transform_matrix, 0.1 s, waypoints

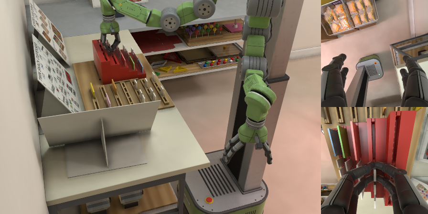R 541 -367 1008, 0 0 -100, 100 1 0, 0, tips 19 -4 146, 18 7 146, -18 8 147, -18 -8 146. L 244 506 971, 0 0 -100, 95 -32 0, 126, tips 18 74 147, 18 -74 147, -18 -74 147, -18 74 147. Base. Camera 840 1282 1872, -26 -76 -60, -95 32 2
right matrix: -0.007 1.000 0.001 0.541 1.000 0.007 0.000 -0.367 0.000 0.001 -1.000 1.008; gripper: 0.000; thumb: 0.019 -0.004 0.146; index: 0.018 0.007 0.146; middle: -0.018 0.008 0.147; ring: -0.018 -0.008 0.146
left matrix: 0.321 0.947 0.002 0.244 0.947 -0.321 0.002 0.506 0.003 0.001 -1.000 0.971; gripper: 0.126; thumb: 0.018 0.074 0.147; index: 0.018 -0.074 0.147; middle: -0.018 -0.074 0.147; ring: -0.018 0.074 0.147
base: 0.000 0.000 0.000

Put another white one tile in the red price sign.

right matrix: -0.007 1.000 0.000 0.541 1.000 0.007 0.000 -0.368 0.000 0.000 -1.000 1.008; gripper: 0.003; thumb: 0.019 -0.013 0.146; index: 0.018 0.013 0.146; middle: -0.018 0.013 0.146; ring: -0.018 -0.013 0.145
left matrix: 0.324 0.946 0.001 0.244 0.946 -0.324 -0.006 0.506 -0.005 0.003 -1.000 0.971
base: 0.000 0.001 0.000
